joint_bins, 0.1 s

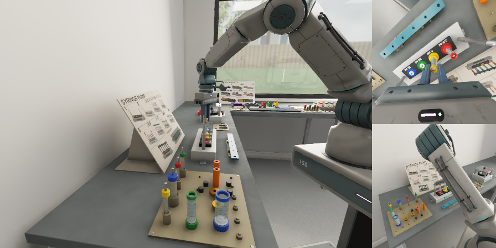R joints -1 45 -62 99 44 64 156, 455 -334 147, 0 1 -100, 77 64 1, 17. Torso joints 492. Camera 679 421 338, -17 -95 -26, -98 18 -1

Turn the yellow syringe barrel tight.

128 128 128 128 128 128 129 90 128
